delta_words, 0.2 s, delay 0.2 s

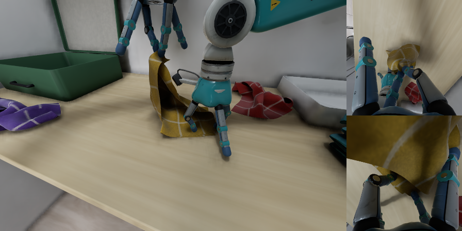R 83 200 249, 0 100 0, 98 0 22, 46, tips 0 -30 123, 95 0 110, 0 30 123, -92 0 112. L -32 30 304, 0 100 0, -69 0 73, 0, tips 0 3 124, 85 0 118, 0 -7 127, -83 0 119. Base. Head 2 34. Camera 1015, 0 56 83, 100 0 0

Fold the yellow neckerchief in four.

R right 1 down 4 close 1i502500498m500500500r496500496 L right 0t500469475i500500500m500545457r498500498
